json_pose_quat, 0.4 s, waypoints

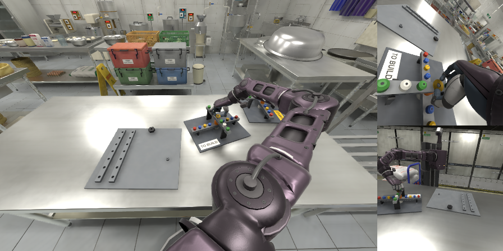R 298 -574 98, 2 4 -100, 92 40 3, 13, tips 14 21 91, 14 56 92, 5 38 53, -9 36 48, -18 35 43. Base. Head -52 44. Camera 100 -69 535, 44 -56 -70, -79 -61 0
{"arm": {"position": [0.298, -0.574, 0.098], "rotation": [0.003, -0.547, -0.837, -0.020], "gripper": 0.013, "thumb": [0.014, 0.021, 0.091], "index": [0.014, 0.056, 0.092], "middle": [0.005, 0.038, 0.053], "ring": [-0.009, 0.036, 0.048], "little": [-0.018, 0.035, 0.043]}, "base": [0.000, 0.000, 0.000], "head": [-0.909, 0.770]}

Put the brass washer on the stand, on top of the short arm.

{"arm": {"position": [0.297, -0.574, 0.094], "rotation": [0.002, -0.547, -0.837, -0.018], "gripper": 0.000, "thumb": [0.014, 0.028, 0.088], "index": [0.016, 0.048, 0.089], "little": [-0.018, 0.034, 0.044]}}
